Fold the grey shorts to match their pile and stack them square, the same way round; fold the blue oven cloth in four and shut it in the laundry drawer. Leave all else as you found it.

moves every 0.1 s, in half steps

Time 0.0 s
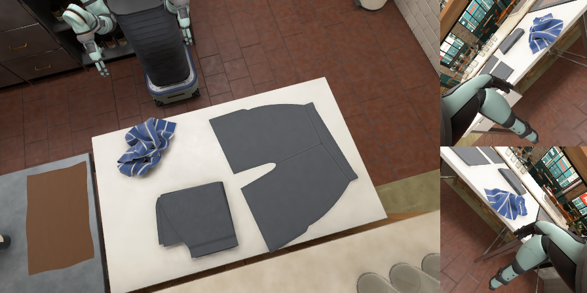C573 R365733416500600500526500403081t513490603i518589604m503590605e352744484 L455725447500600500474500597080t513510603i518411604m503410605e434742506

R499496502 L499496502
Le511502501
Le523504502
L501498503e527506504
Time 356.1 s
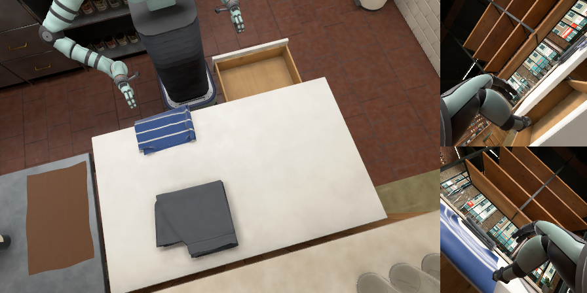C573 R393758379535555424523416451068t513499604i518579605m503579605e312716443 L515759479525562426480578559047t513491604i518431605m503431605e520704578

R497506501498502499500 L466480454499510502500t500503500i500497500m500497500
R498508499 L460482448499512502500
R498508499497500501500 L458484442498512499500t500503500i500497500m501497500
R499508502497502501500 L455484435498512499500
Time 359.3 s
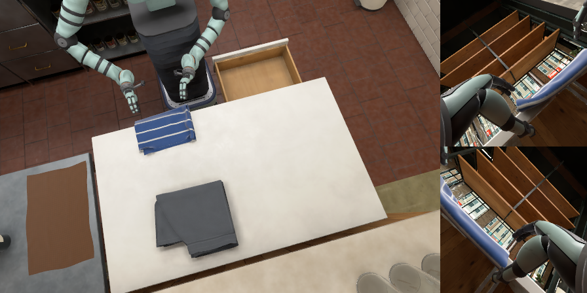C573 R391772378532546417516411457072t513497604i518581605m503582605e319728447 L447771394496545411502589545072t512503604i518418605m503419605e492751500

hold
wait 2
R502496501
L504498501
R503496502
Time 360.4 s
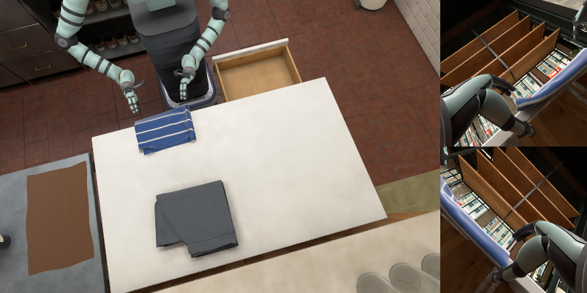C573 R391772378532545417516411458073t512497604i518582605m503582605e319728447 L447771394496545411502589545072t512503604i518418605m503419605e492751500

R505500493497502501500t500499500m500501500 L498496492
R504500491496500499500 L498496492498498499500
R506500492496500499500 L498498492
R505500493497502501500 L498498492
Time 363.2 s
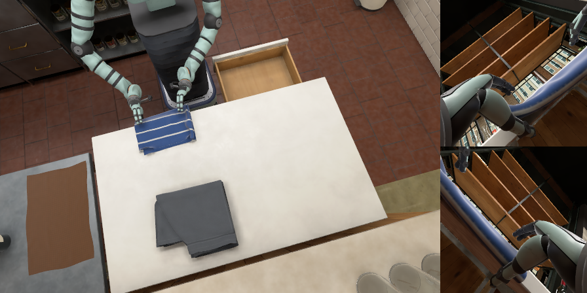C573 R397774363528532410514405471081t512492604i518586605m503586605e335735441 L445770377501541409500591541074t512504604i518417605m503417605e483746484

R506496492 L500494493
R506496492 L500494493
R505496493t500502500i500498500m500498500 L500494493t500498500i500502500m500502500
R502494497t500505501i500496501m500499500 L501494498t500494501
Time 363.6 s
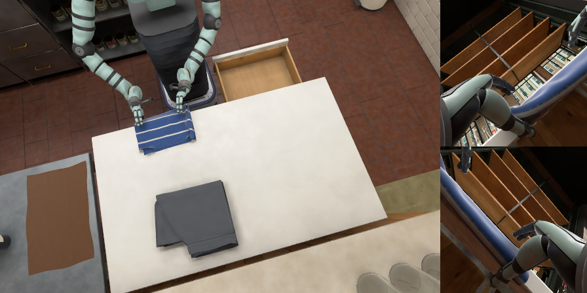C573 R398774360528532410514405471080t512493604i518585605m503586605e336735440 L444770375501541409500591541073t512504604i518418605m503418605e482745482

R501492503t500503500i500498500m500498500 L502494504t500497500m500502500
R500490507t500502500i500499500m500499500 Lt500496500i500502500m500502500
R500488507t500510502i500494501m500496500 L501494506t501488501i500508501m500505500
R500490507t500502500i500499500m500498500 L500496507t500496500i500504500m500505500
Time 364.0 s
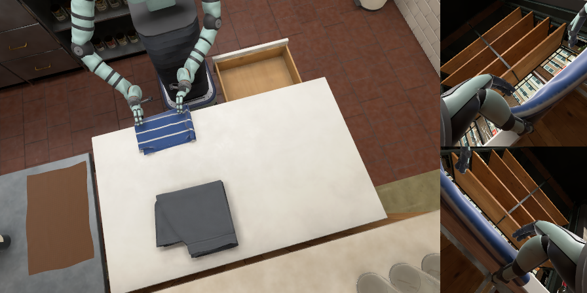C573 R398773361528532410514406471074t513497605i518582606m503584605e335734440 L445769375501541409500591541066t513499605i518420605m503420605e482745482

R499492509t500503500i500497500m500495500 L503498507t500496500i500503500m500505500
R498492510t500499499i500498499m500495500 L503498507i500502499m500505500
R498494510t500503499i500495499m500493500 L502496508t500498499i500503499m500505500
R499494509t500507500 Lt500497500i500504500m500505500
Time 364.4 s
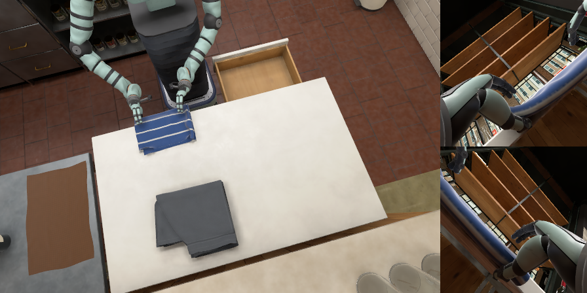C573 R397772363528532410514406471063t513501605i518577605m503577605e333734441 L445769377501541409500591541053t513493605i518427605m504427605e483746483

R499494509t500505500i500495500m500495500 L501498506t500496500i500506500m500505500
R499494509t500504500i500494500m500495500e498496496 L501498506t500495500i500506500m500505500
R500494507t500505500i500494501m500495500 L502498508i500505500m500505500
R500494507t500508500i500494500m500495500 Lt500496500i500505500m500505500
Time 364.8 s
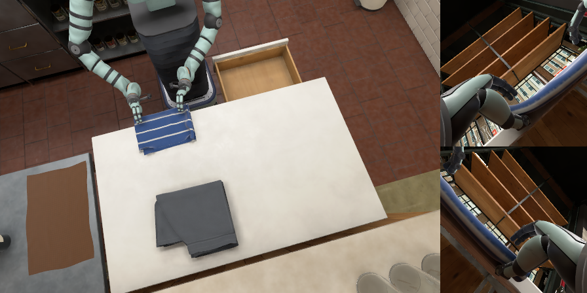C573 R397771364528532410514405471051t513507605i518570605m503571605e332733441 L445769377501541409500591541042t513488605i518433605m504433605e483746484

R500496507t500505500i500495500m500495500 L501500506t500496500i500505500m500505500
R498496506t500503500i500495500m500495500 L501500506t500496500i500505500m500505500
R498496506t500505500i500495500m500495500 L500498507t500496500i500505500m500505500
Rt500503500i500495500m500495500 L503498507t500496500i500505500m500504500
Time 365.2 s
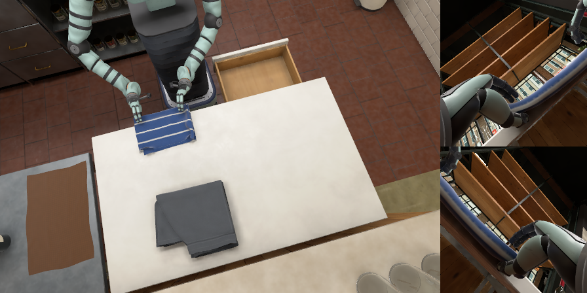C573 R397771365528532410514406471039t513513605i518564605m504565605e331733442 L445770378501541409500591541032t513484605i518439605m504439605e483747485

R501496506t500506500i500494500m500495500 L503498507t500496500i500505500m500505500
R501496506i500495500m500495500 L501498506t500496500i500504500m500504500
R499496504t500507500i500495500m500495500 L501500503t500495500i500505500m500505500
R499496504i500494500m500495500 L501500503t500495500m500504500
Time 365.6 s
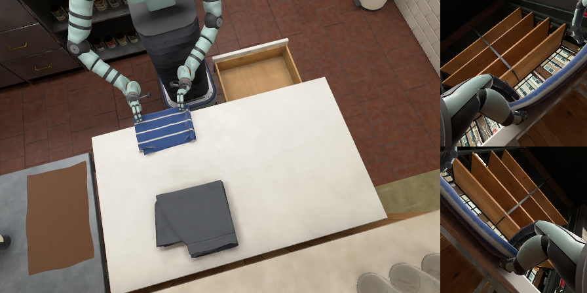C573 R396771366528532410514406471027t513519605i518558605m504559605e331733442 L445770379501541409500591541022t513480605i518445605m504445605e483747485

R501498506t500506500i500494500m500495500 L501498506t500495500i500505500m500505500
R501500506t500506500i500494500m500494500 L501500506t500495500i500504500m500504500
R499500504t500505500m500494500 L501502506t500495500
R499498504t500504499m500499499 Lt500494498i500504499m500502499
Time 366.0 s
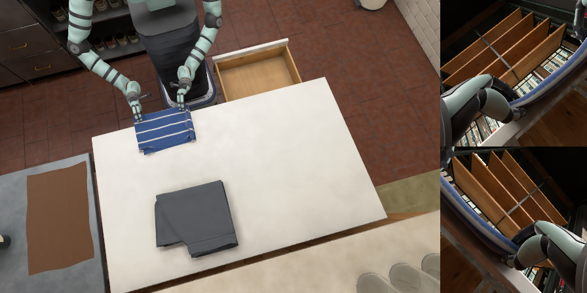C573 R396771366528532410514405471014t513525605i518551606m504552606e331733442 L445771380501541409500591541012t513474605i518450605m504450605e483747486

Rt501515495i499490497m500495498 Lt501483494i499511496m500506498
Rt502524490i499483493m500492496 Lt502477490i499515493m500509496
Rt503525488i499483492m500491496 Lt502480491i499514494
Rt503525487i499482491m500492497 Lt503476488i500517492m500508496
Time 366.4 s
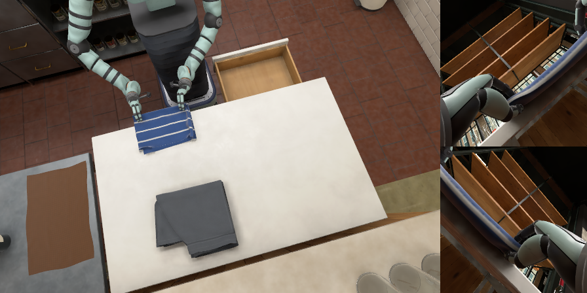C573 R396771366528532410514405471001t513533603i517547605m503547603e331733442 L445771380501541409500591541000t513467602i516454604m503453604e483747486

Rt503525487i500481491 Lt504476487i500517492m501508496
Ri500480490m501493497 Lt504475486i501518491m501509496
Rt503526486m501492497 Lt504475486i501519491
Ri499479490
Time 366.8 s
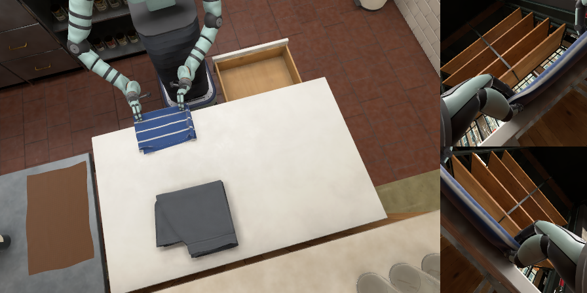C573 R396771366528532410514405471000t514534603i517547605m504547604e331733442 L445771380501541409500591541000t513466603i517454604m504454604e483747486

Rt503526486m500492496 Lt504474486m500510496
Ri499478490m500491496 Li499520491
Rt503527485i498478489 Li499520490
Rt503528485 Lt504473485i499520490m500510495
Ri498478489m501491496 Lt503472485i498520490
Lm501510495
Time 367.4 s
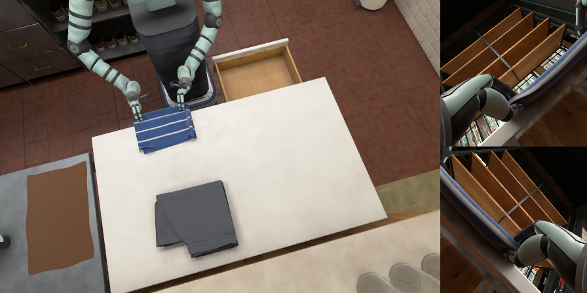C573 R396771366528532410514405471000t514534603i518547605m503546604e331733442 L445771380501541409500591541000t514467603i518455605m503455604e483747486

hold
Rt503529484 Lt503471484i498520489m501510495
Ri497478488
hold
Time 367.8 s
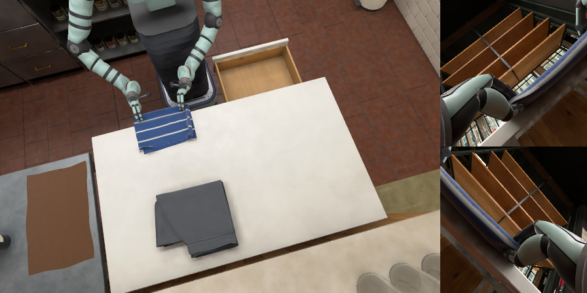C573 R396771366528532410514405471000t514533603i519546605m504546604e331733442 L445771380501541409500591541000t514467603i518455605m503456604e483747486

hold
hold
R502498501
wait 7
R500484500503500499500 L502486501502500501500
R499472502506500499500 L502472501504500501500
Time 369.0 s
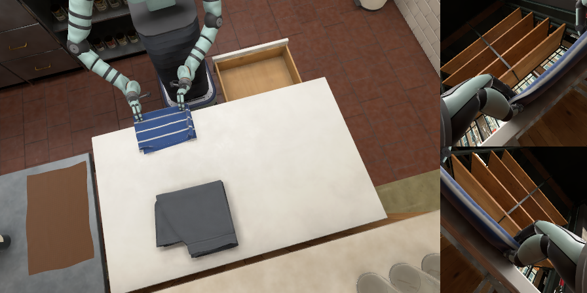C573 R396771366528533410514406470000t514533603i518546605m504546604e330733442 L445771380501541409500591541000t513467603i517455605m503456604e484747486

R501468503506498499500 L501466503i499521489
R501464503506498499500 L502464504503500499500
R501460503508498498500 L503462502504500501500
R501458503510498500500 L502460504504500501500i499521489
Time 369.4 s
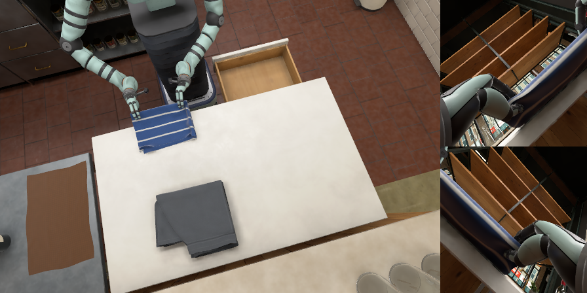C573 R396763366529538412514408464000t514534603i518546605m504546605e324728442 L445763380501545411500589545000t513467603i517455605m503456604e485748489

R499458502509496501500 L502458504504500501500
R499456502509496501500e475464487 L502456504507500500500
R501454503510496502500e476462486 L503456502509500501500
R501452503512496504500e475462487 L503454502509500501500
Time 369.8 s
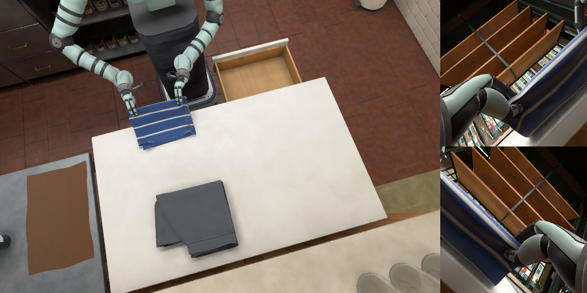C573 R395756367531544416515410458000t514534603i519546605m504546605e318721440 L445756380501549413499587549000t513467603i517455605m503456604e485749492

R503450502514496505500e475458487 L505450503510498500500e504500498
R503448502515494506500 L505448503513498499500e516494487
R505448503515494506500 L504448505513500499500e519490484
R504448505515494506500 L505450506514500500500
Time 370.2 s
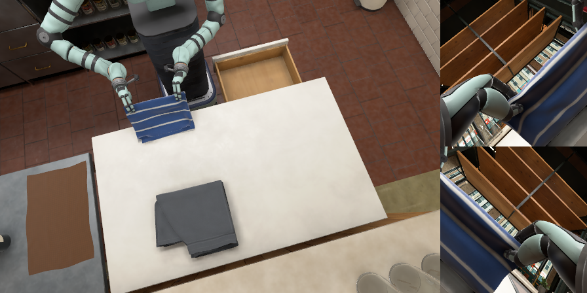C573 R396745367532556424521417448000t514534603i519546605m504546604e313710437 L446744380501558418499582558000t513467603i518454605m503456604e487748490

R505448506516492509500 L505450506516500501500
R507450507516492509500 L507452507514500500500
R507454507514494507500 L509454508514500500500e519486472
R509456508513496506500 L510458510514500500500e530480467
